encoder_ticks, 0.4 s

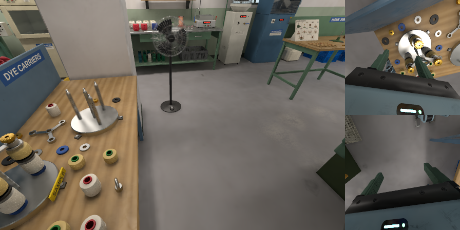R joints 72 101 -20 127 -65 109 -145, 277 -439 347, 0 0 -100, 0 100 0, 110. L joints 130 66 -92 72 -91 106 -121, 503 556 323, 3 5 -100, 81 -59 -1, 70. Torso joints 450. Base. Head -13 38. Camera 172 -20 577, 77 -18 -62, -23 -97 0
2865,3195,1816,3495,1309,3289,399,110,3532,2801,1001,2864,1016,3252,669,70,450,0,0,2048,1895,2480

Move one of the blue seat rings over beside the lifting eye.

2865,3196,1816,3495,1309,3289,398,110,3432,2805,985,2782,985,3138,765,70,450,0,0,2048,1895,2480
